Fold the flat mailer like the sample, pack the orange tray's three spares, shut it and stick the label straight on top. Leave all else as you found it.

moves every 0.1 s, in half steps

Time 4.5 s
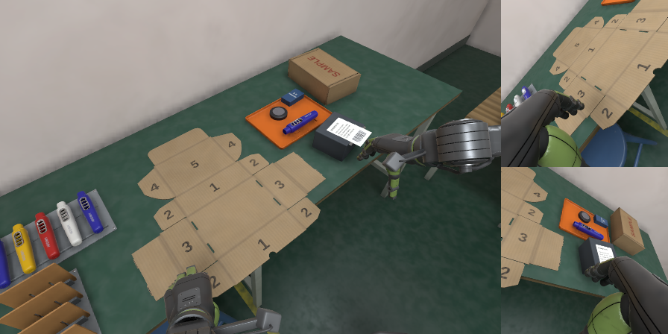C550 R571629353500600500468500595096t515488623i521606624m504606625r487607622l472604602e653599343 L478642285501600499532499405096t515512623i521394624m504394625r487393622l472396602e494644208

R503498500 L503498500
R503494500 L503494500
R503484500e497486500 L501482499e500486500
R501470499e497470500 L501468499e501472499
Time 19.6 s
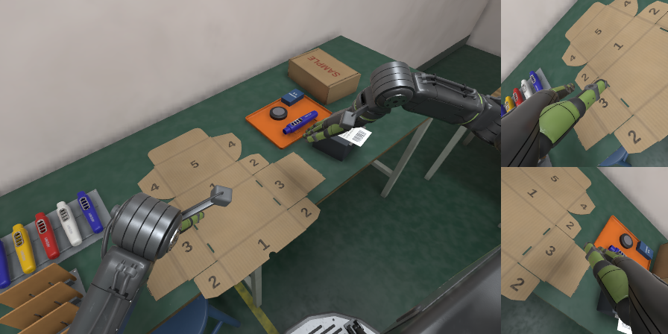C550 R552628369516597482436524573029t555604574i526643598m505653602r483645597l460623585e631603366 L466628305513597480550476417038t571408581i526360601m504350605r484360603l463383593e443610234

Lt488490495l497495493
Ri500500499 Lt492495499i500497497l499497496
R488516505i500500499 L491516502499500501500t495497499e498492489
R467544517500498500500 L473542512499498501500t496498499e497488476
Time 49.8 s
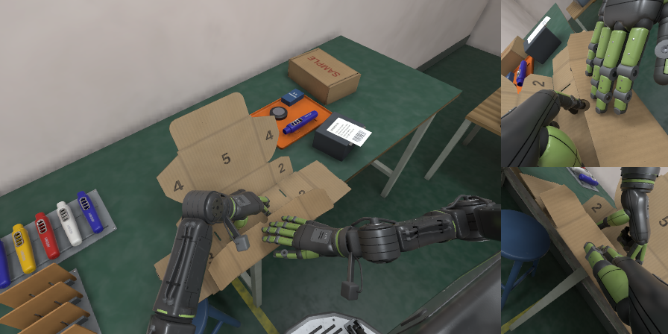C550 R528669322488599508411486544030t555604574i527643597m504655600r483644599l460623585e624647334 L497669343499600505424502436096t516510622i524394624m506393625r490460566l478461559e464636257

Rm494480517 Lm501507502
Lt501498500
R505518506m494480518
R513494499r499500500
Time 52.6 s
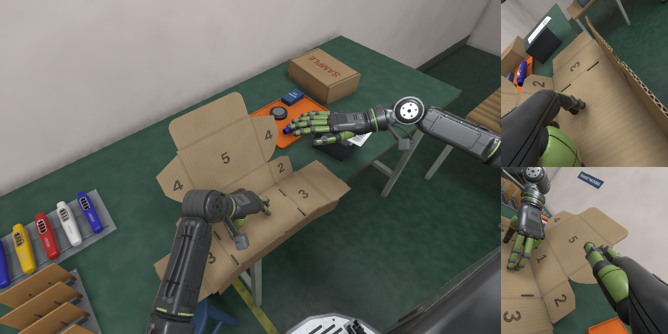C550 R544639385450586502414449502029t555604574i527643597m505653602r483645597l460623585e652622347 L497669343499600505424502436096t515509622i524394624m506394625r490460566l478461559e463636257

hold
Lm500505502
hold
R496498496
hold
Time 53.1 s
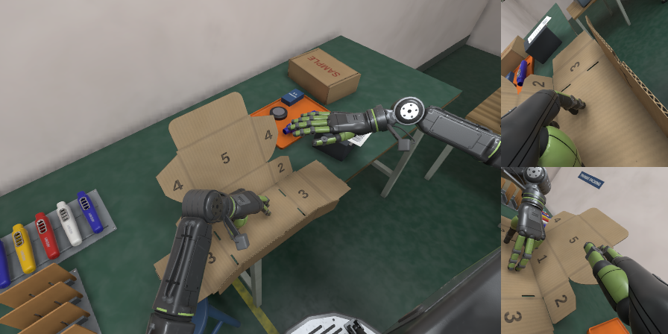C550 R544639384450586502414450502029t555604574i527643597m505653602r483645597l460623585e652621347 L497669343499600505424502435096t515509622i524394624m506394625r490460566l478461559e463636257

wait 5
Lm500505501
hold
Lt501499500
hold
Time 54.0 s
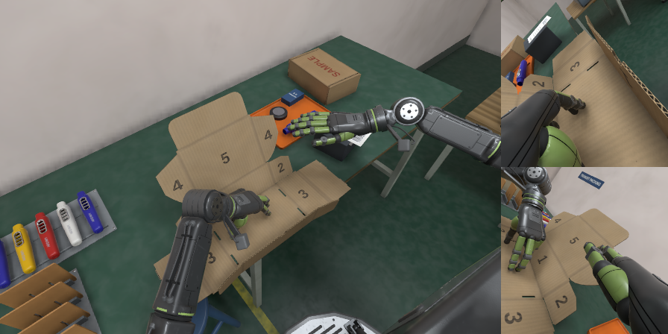C550 R544639384450586502414450502029t555604574i527643597m505653602r483645597l460623585e652621347 L497669343499600504424502435096t515509622i524394624m506394625r490460566l478461559e463636257

R503504489499498496500 L500510494
R519512464501496486500 L509498492496498501500m500504502
R532518443502494476500 L522490483496496501500
R537520434501492472500 L537488466t499502501
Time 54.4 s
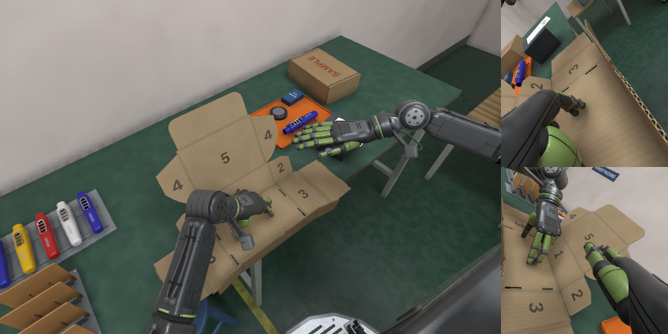C550 R549642376461592501408461499029t555604574i527643597m505653602r483645597l460623585e656618346 L500668341499600503425501434096t516508622i524394624m506397627r490460566l478461559e464637256

R537520431500492470500 L547488454t499504501m501500500
R536520432500494470500 L546494450m500497499
R534518436501494472500 L540498452m500496498
R528516445501492475500 L532498460m500497499
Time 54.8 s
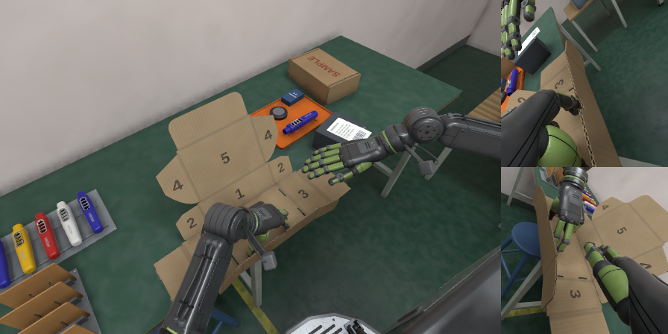C550 R557647361482598500402482494029t555604574i527643597m505653602r483645597l460623585e661612345 L509667331498600502425500434096t515513623i524394624m506395626r490460566l478461559e464639250

R522514456500494479500 L524500470
R513508472 L515500478
R504504480500498497500 L508500485
R495504477 L502498493
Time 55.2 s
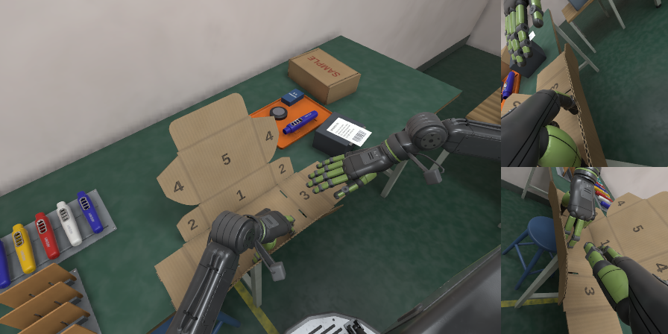C550 R560650356489599500401489492029t555604574i527643597m505653602r483645597l460623585e662611345 L512667327498600502425500434096t514512623i524394624m506394626r490460566l478461559e465640247

R488508460500498506500 L494498505
R478514431498498513500 L479496519t501500500
R469520407499498517500 L466494531
R462524394499498517500 L457494539
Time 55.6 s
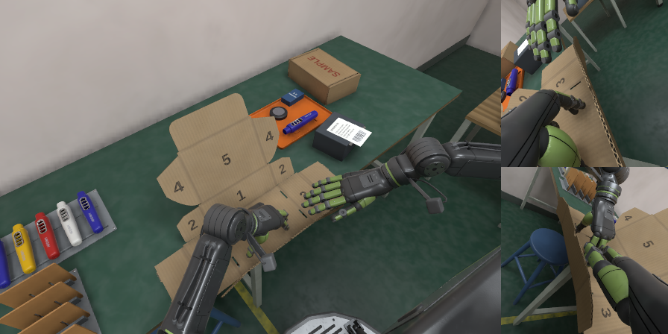C550 R554654340480598499403480491029t555604574i527643597m505653602r483645597l460623585e662616342 L507667332498600502425500434096t515512623i524394624m506394626r490460566l478461559e464639249

R462530391498500518500 L454496542500502500500
R464536392499506520500 L454498542
R465542397500516521500 L459500538
R470544411502532523500e497596346 L469506528
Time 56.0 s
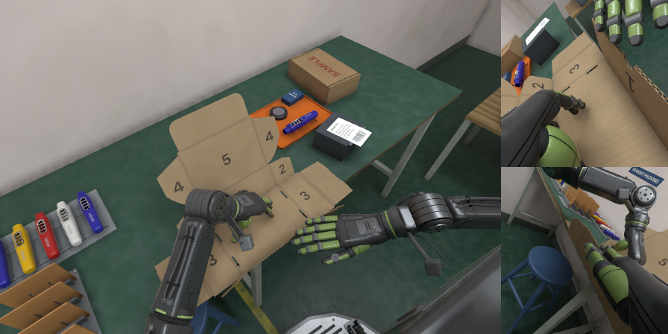C550 R546661320467594499406467496029t555604574i527643597m505653602r483645597l460623585e659633328 L499667340499600502424500435096t515512623i524394624m506394626r490460566l478461559e463636256

R474548427502544520500e495584299 L478510517501500501500
R476548444504554510500 L490516507
R481544461504556502500 L497520500
R491528481503534497500 L500518497
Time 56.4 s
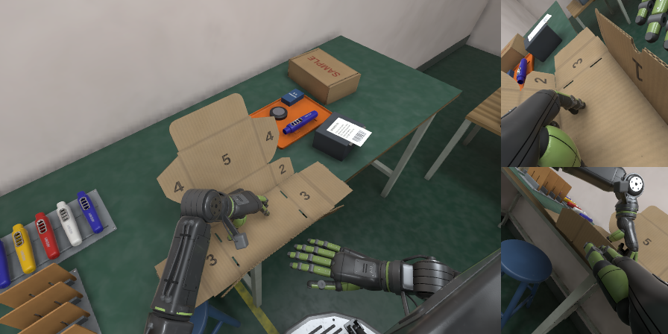C550 R540671307461591515415458534029t555604574i527643597m505653602r483645597l460623585e654646281 L496669343499600504424502435096t515512623i524394624m506394625r490460566l478461559e463636257

hold
R501502507500502500500 L500516500
hold
R500500503
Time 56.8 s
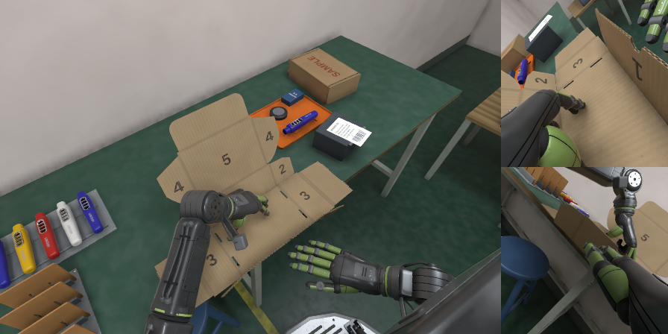C550 R540672308462591516416458535029t555604574i527643597m505653602r483645597l460623585e653646275 L496669343499600504424502435096t515513623i524394624m507394625r490460566l478461559e463636257

hold
Lm499500501
R500500506
R501500507 Lt500499500
Lm499500502
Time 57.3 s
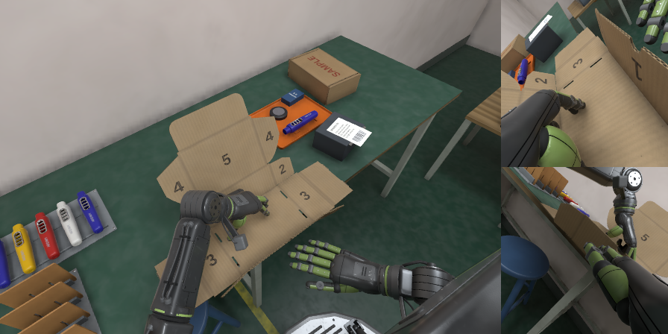C550 R540672308462591516416459535029t555604574i527643597m505653602r483645597l460623585e653646276 L496669343499600505424503435096t515513623i524394624m507394625r490460566l478461559e463636257

hold
hold
hold
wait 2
Lt500498500m498499501
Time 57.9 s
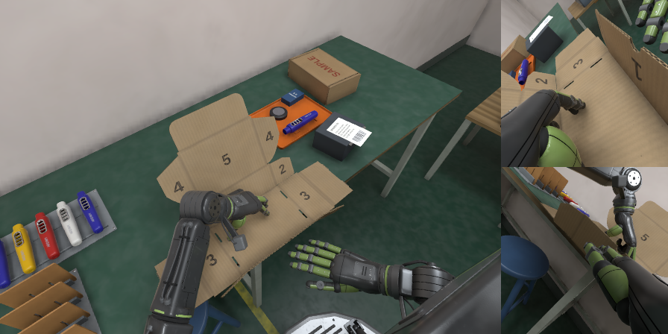C550 R540672308462591516416459535029t555604574i527643597m505653602r483645597l460623585e653646276 L496669343500600505424503435096t515513622i524394624m507394626r490460566l478461559e463636256

hold
Lt500497500
Lt500495501
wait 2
Lm499500500
Lt501496501
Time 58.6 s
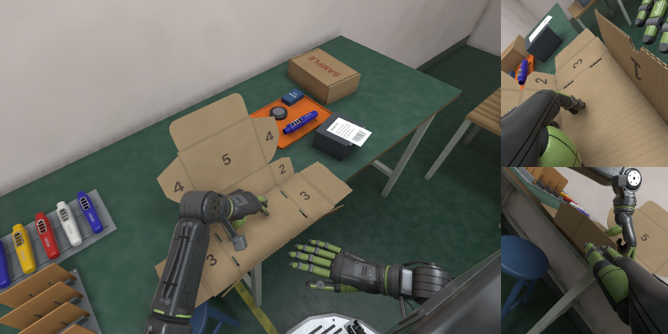C550 R540672308462591516416459535029t555604574i527643597m505653602r483645597l460623585e653646276 L496669343500600505424503435096t515511622i524394624m506393625r490460566l478461559e463636256

hold
R500500503
hold
hold
hold
Lm498501502
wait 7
R500500497 L509504495494496503500
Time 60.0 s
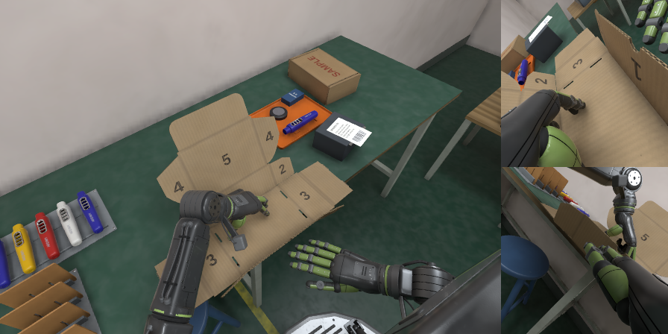C550 R540672308462591516416459535029t555604574i527643597m505653602r483645597l460623585e653646276 L496669343500600505424503435096t515511622i524394624m506394626r490460566l478461559e463636256

R500500494500502500500 L522492485494494503500e506508495
L538488468t500500501
L550488451t500503500m501500499
L555494442m502500499
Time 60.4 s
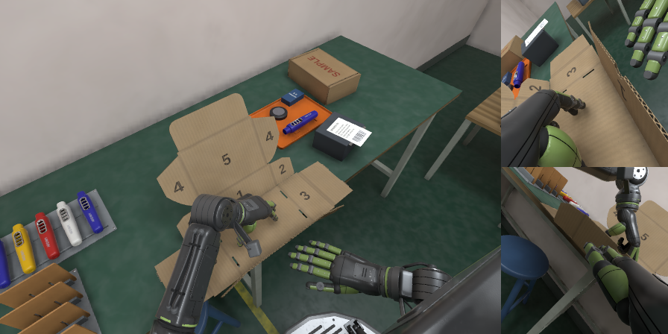C550 R540672307462591517416459536029t555604574i527643597m505653602r483645597l460623585e653646274 L501667338499600503426501433096t516509624i524394624m504394627r490460566l478461559e464638253

L554498443t500503500
L542500454
L528502469
L516502482
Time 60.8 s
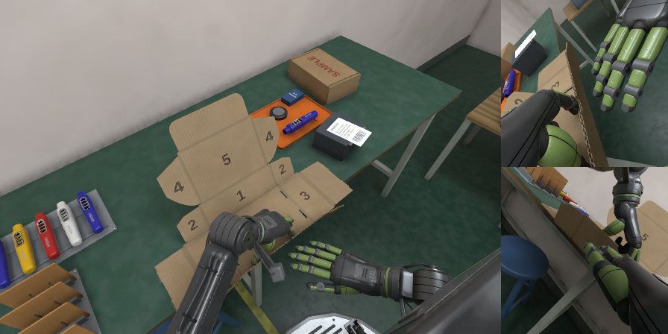C550 R541672307462591517416459536029t555604574i527643597m505653602r483645597l460623585e653646274 L511667327498600502426500433096t515512623i524394624m506394626r490460566l478461559e465640246

hold
L490498512
L473496530
L454496550500502500500
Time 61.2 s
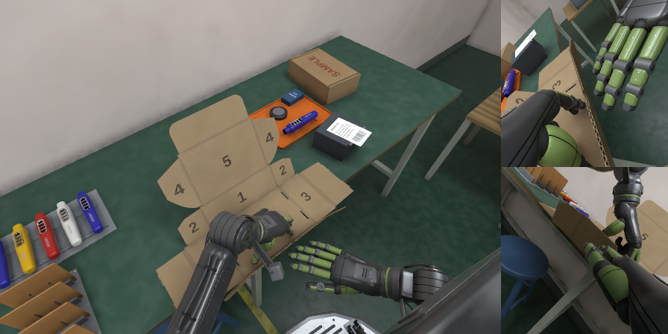C550 R541672307462591517416459536029t555604574i527643597m505653602r483645597l460623585e653646274 L510667328498600502426500433096t515512623i524394624m506394626r490460566l478461559e464639248

L442498561500504500500
L441500562500504500500
L447506554500504500500
L464516535
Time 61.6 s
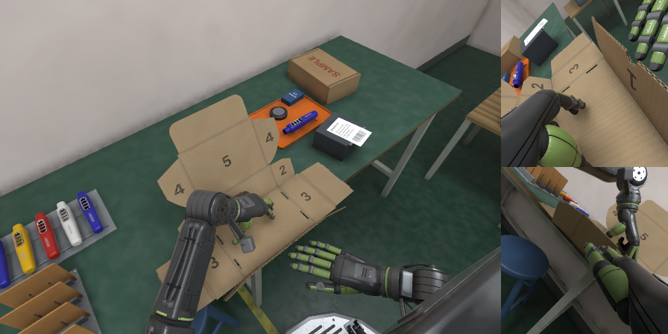C550 R540672307462591517416459536029t555604574i527643597m505653602r483645597l460623585e653646274 L499667339498600502424500435096t515512623i524394624m506394626r490460566l478461559e463636257

L481524518
L494520505501500501500
hold
R500500503 Lm497500501
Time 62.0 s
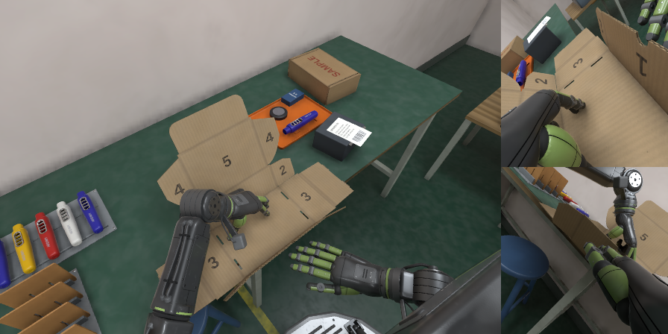C550 R541672307462591517416458535029t555604574i527643597m505653602r483645597l460623585e653646274 L496669343500600504423502436096t515512623i524394624m508393625r490460566l478461559e463636257

hold
R498498507 Lt499500500
R483486526499498496500 Lm496500501
R470474547496498490500
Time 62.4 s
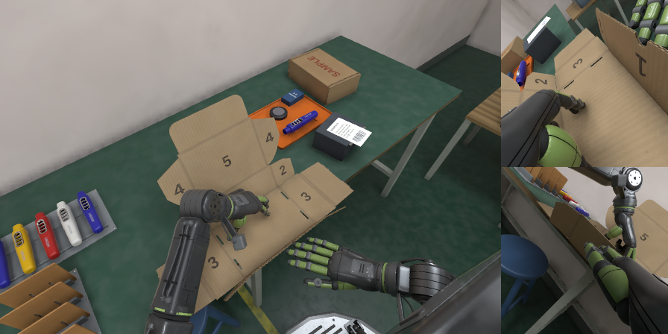C550 R539670310464592516415461535029t555604574i527643597m505653602r483645598l460623585e651648277 L496669343500600504423502436096t515513623i524394624m508394625r490460566l478461559e463636257

R459472556491504481500 Lm496500501
R455480555487510471500 Lt500499500
R457494548483510464500r498500499e368544569
R463508539481510461500e383526591
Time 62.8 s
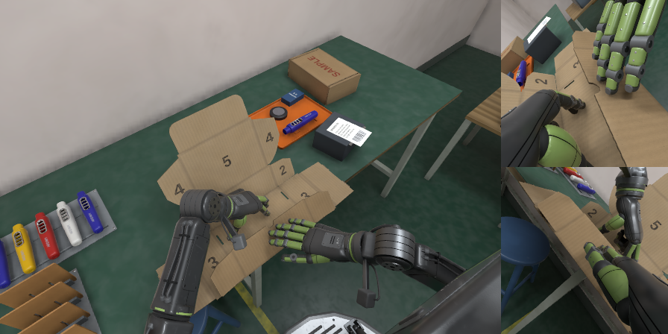C550 R530668320486599508411484543029t555604574i527643597m505653602r482645598l460623585e628658290 L496669343500600504423503436096t515512622i524394624m506393625r490460566l478461559e463636257

R476520530486508470500e427508580 Lm497501502
R488528522492504483500e473498560 Lt500499500
R495534515m496497503r500499502e497496541 Lt501500500
R499534511m495496505e499496528 Lt501502499m501502501
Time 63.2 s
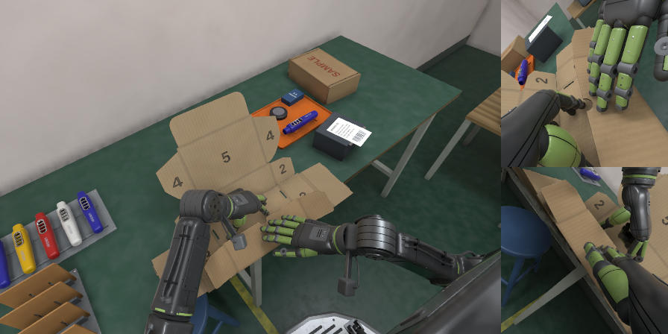C550 R528669323491599506411490545031t555604574i527643597m508658596r483648593l460623585e621659303 L495669343499600505424503435096t514512622i524394624m501392625r490460566l478461559e463636257

Rr499496505e494498517 Lt501504498
Rm494493509r498496505 Lm503502501
Rm494492510r498495506 Lt501501500m504502501
Rm493493508r498495506 Lt501497502m505503501
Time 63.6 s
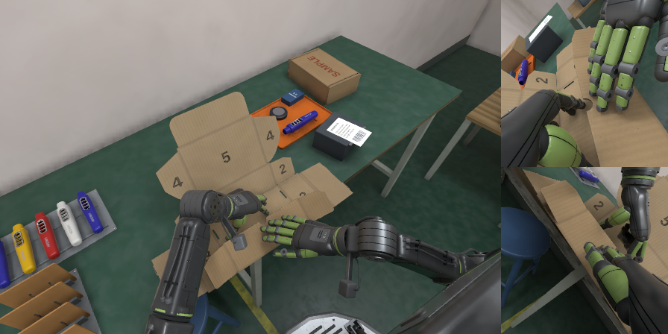C550 R528670323489599507411487544031t555604574i527643597m507658597r483648594l460623585e622659305 L496669343499600505424503435096t515515621i524394624m501392625r490460566l478461559e463636257

Rm493492509r498494507
Rm492492510r498494507 Lt500497502m505504502
R501526510m492490511r498493508 Lm506504502
Lt500497501
Rm492489511r499493508 Lt500497501m507505501
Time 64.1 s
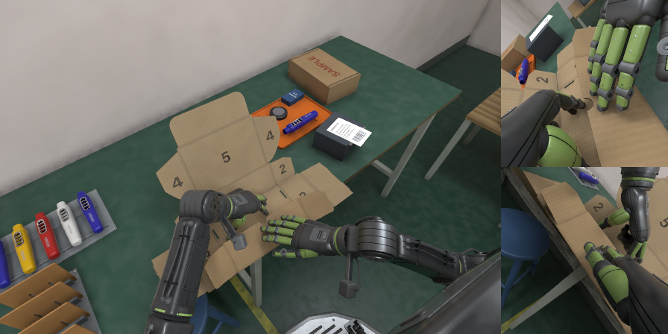C550 R527669323489599508411486544031t555604574i527643597m506656598r482646596l460623585e622658305 L495669344499600505424503435096t515514622i524394624m504392625r490460566l478461559e463636257

Rm492489511r499493508 Lt500496501m507506501
Rm491490511
Rm491490511
Rm491489511
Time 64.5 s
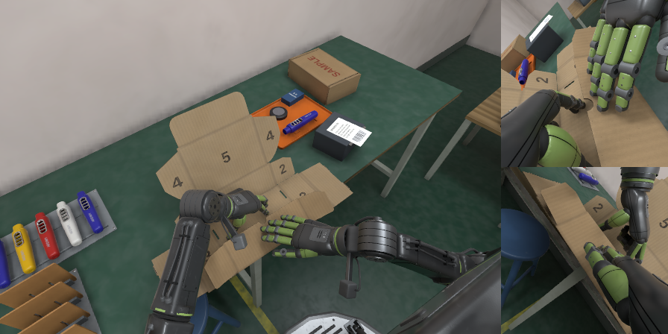C550 R527669323488599508411486544030t555604574i527643597m506656599r482646597l460623585e622658305 L495669344499600505424503435096t515513622i524394624m508393625r490460566l478461559e463636257

Rm491488512 Lt501497501m502505501
Rr500494506 Lm501505501
Rm491487513 Lt501498500
Rr500494506 Lt501500500
Rm491486513 Lt501502499m500505502
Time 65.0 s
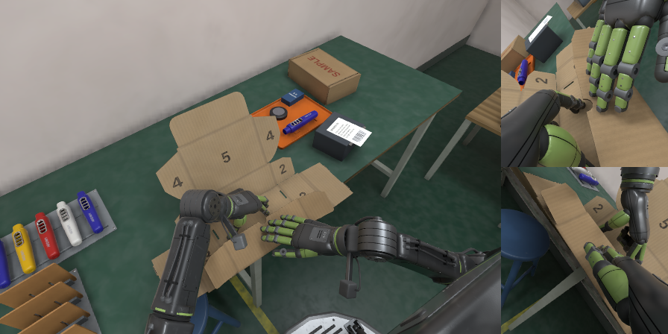C550 R527669323488599508411486543030t555604574i527643597m505655600r481645597l460623585e622658305 L496669343499600505424503435096t515513622i524394624m509394625r490460566l478461559e463636257

Rm491486513r501494507 Lt500504498m499505502
Rm491486514 Lm499504502
R505530509m491486514 Lt500501500m498504502
Rm490485514r501494506 Lt500498502
Rr501495505 Lt500497503
Lt500499501m498503501
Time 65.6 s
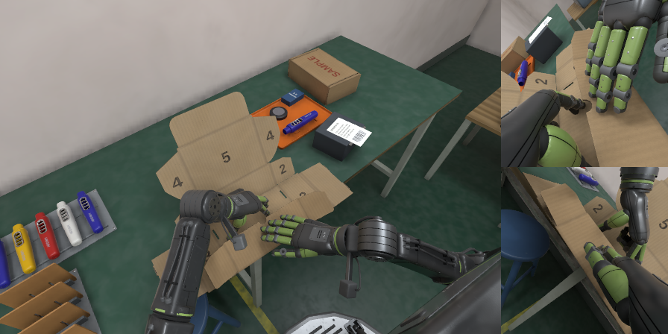C550 R527669323488599508411486543030t555604574i527643597m505654601r481645598l460623585e622658305 L496669343500600505423503436096t515514622i524394624m508394625r490460566l478461559e463636257

Rr502495505 Lt501498501
Lt501497501
Rm490485514
Rm490484514
Lt501497501m498503502
Rr502495505
Lt501496501
Rm490483514
Rm490483515r503495505 Lt501497501m498503501
hold
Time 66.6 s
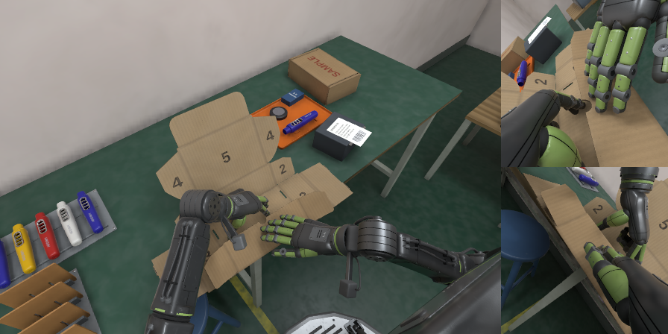C550 R527669323488599508411486543030t555604574i527643597m505654601r482644598l460623585e622658305 L496669343500600505423503436096t515512623i524394624m507394626r490460566l478461559e463636257

Rm490483515r503495506
hold
Lm497502501
Rm490482516r503496504
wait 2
Lt501498500
Rm490481516r502497504
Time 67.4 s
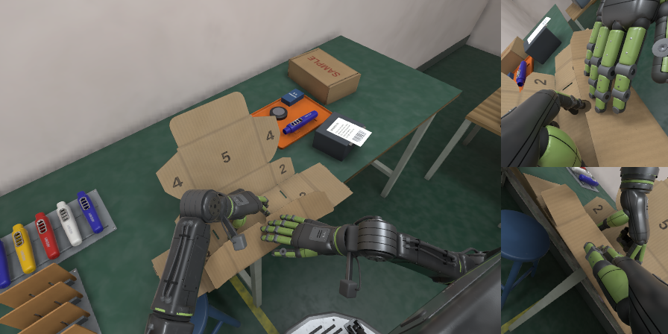C550 R527669323488599508411486543030t555604574i527643597m505654601r483644598l460623585e622658305 L496669343500600505423503436096t515512623i524394624m506394625r490460566l478461559e463636257

Rr502497503
Rm490481517
Rr501498503 Lt501498500
Lt501497500m498502501
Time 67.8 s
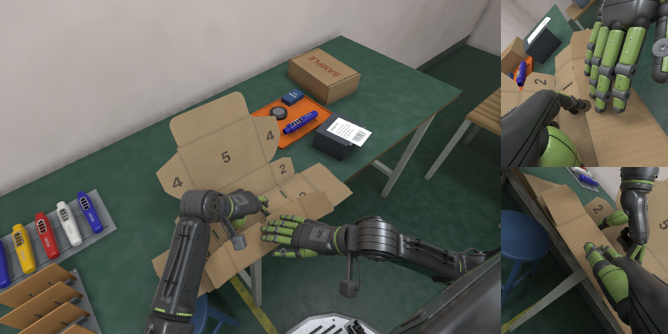C550 R527669323488599508411486543030t555604574i527643597m504654601r484644599l460623585e622658305 L496669343500600505423503436096t515511623i524394624m506394625r490460566l478461559e463636257

Rm490480517r501498502
Rr500498502 Lt501496501
Lt501497501
R508530509m490480517
R513512502487506480500r500499500
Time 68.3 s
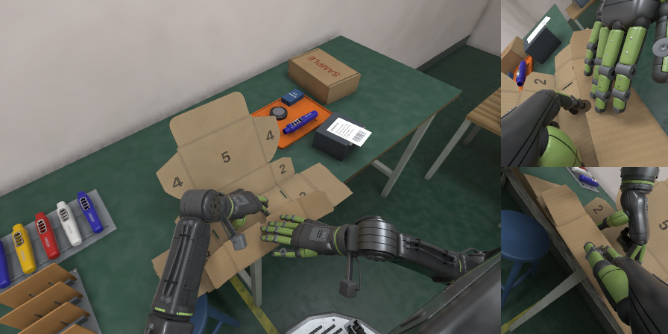C550 R527669323488599508411486543029t555604574i527643597m504654601r483643600l460623585e622658305 L496669343499600504423502436096t516510623i524394624m506394625r490460566l478461559e463636258

R520486495r500500499
R526466487487502480500m492481515r499501498e463498528 Lt500497501
R528458483487498480500m494484511r499504496e461492546
R526454481488496478500e450490549
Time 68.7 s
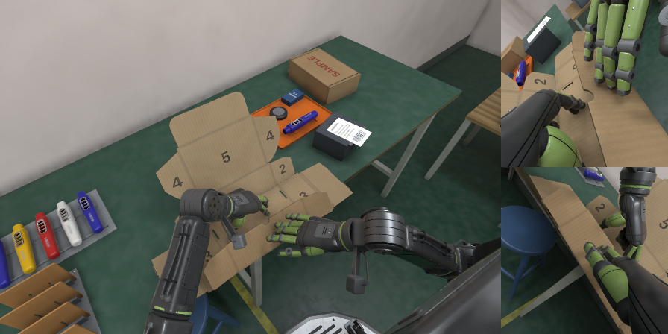C550 R532662320497600503410496543020t555604574i527643597m496635618r483641603l460623585e617658311 L496669343500600504423502436096t517510623i524394624m507394625r490460566l478461559e463636257

R523452481488496478500m499497502e437490538
R516458485488498481500m505512492r500503496e441486545 Lm497501502
R509466492492502485500m507517487e456474567 Lt499497501
R499468493495502491500m507517486r500503496e468442619 Lt499497500
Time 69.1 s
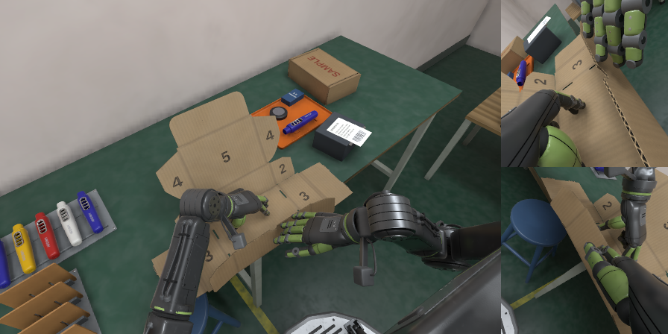C550 R536654316509600497409509541022t555604574i527643597m497638616r483643601l460623585e606654322 L496669343499600504423502436096t516510623i524394624m506394625r490460566l478461559e463636257

R504472499495504491500m506512489r499502497e477404659 Lt499498500
R519474518492506485500r499503496e492396640
R528468537492504485500e507412597
R537468564495492491500r500503496e557412583 Lm497502501
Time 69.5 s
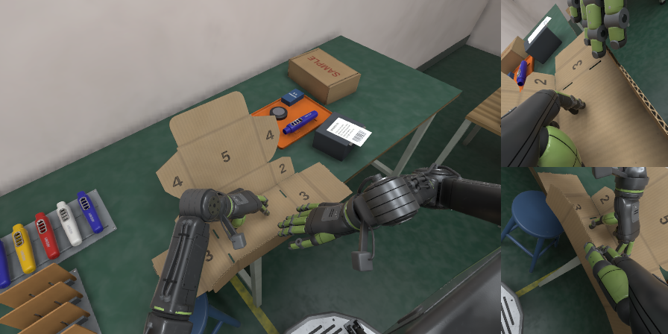C550 R538647318518598493411519542029t555604574i527643597m504654602r482642601l460623585e604634350 L496669343500600504423503436096t516510623i524394624m506393626r490460566l478461559e463636257

R548476589497480497500e614396580
R556484606499478501500e644406550 Lm498502500
R559490612498480504500
R555492610500482506500e625460486
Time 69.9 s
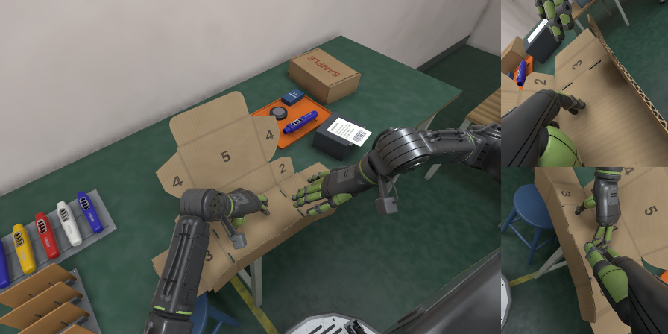C550 R551642340520598495406520528029t555604574i527643597m504654602r483642601l460623585e631616361 L496669343500600504423502436096t515510623i524394624m506394625r490460566l478461559e463636257

R548494608501482507500e603466476
R525496602502482523500 L497514497
R501496599505484541500
R479496592506484554500
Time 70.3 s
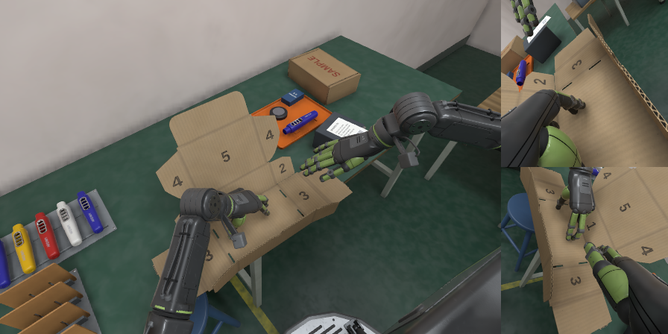C550 R556641362503600498401503516029t555604574i527643597m504654602r483642601l460623585e651610354 L496669344499600504423502436096t515510623i524394624m506393625r490460566l478461559e463635257

R462494589507484561500
R454496586507484564500 Lm499502502
R454498583509486563500
R468500559506492546500
